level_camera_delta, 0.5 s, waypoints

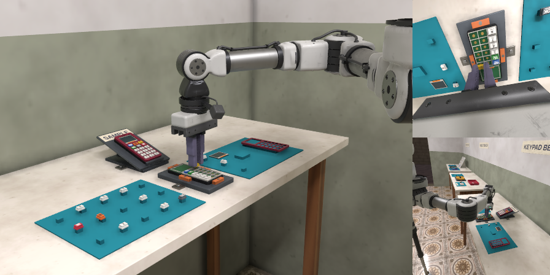R -29 343 960, 0 100 1, -63 1 -77, 12. Base. Camera 386, 0 29 96, 100 1 0

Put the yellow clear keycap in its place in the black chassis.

R500507499499500500508
